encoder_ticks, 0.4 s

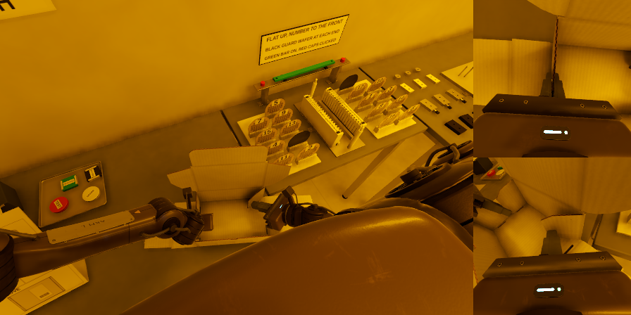R joints 10 64 -90 96 38 3 -118, 348 -233 41, 72 45 -53, 42 -89 -17, 0. L joints 60 12 -116 86 -35 -43 -53, 397 -43 28, 36 -16 -92, -41 -91 0, 2. Torso joints 888. Base. Camera 115 -35 787, 49 -26 -83, -47 -88 0
2160,2781,1029,3138,2482,2078,711,0,2735,2182,734,3027,1647,1564,1439,2,888,0,0,2048

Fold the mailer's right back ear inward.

2185,2849,985,3055,2437,2338,616,0,2736,2184,710,3029,1693,1556,1422,0,888,0,0,2048
